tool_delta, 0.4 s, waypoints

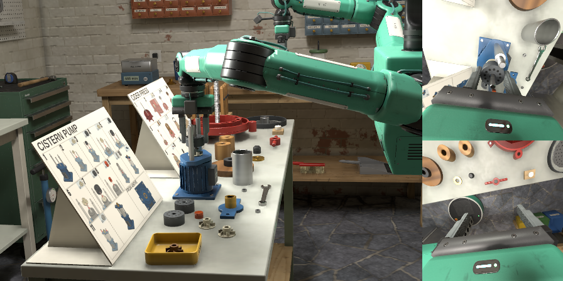R 250 200 2112, 0 100 0, 18 0 98, 110. L -60 361 1594, 0 100 0, 98 0 -17, 51. Base. Camera 521, -1 23 97, 100 4 0

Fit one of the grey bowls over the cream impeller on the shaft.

R500500500 L501500529500500500490
